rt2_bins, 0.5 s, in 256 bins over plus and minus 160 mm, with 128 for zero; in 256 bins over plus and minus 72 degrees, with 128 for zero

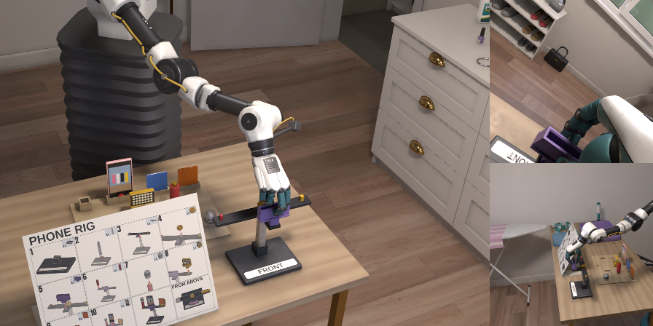R 574 -612 220, -1 -2 -100, 61 -79 1, 19, tips 16 28 124, 25 62 126, 9 62 126, -10 43 56, -22 41 51. Base. Camera 723 -2048 1373, -13 80 -58, 98 20 5

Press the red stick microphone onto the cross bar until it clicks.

0 110 155 173 128 128 135 130 128 121 128 127 137 128 126 137 128 128 126 134 128 126 132 128 128 128
